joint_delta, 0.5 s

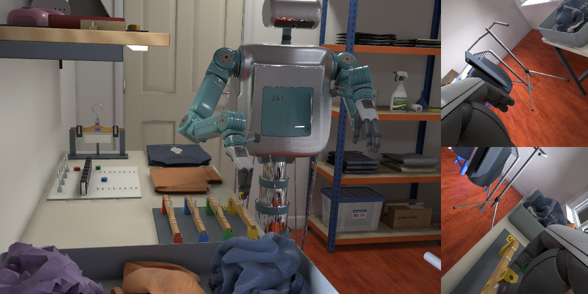R joints 34 27 -24 91 25 -72 19, 568 -254 120, 1 0 -100, 100 7 1, 6, tips 16 33 124, 15 64 125, 7 44 65. L joints 47 4 -25 103 6 -106 26, 545 118 266, 0 0 -100, -100 0 0, 96, tips 15 12 123, 21 -106 124, 4 -106 125. Torso joints 375. Base. Camera 1902 -547 548, -96 16 -21, 15 99 4

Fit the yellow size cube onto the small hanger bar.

R485501499494496529495494t500506499i501493498m500500500 B500500500
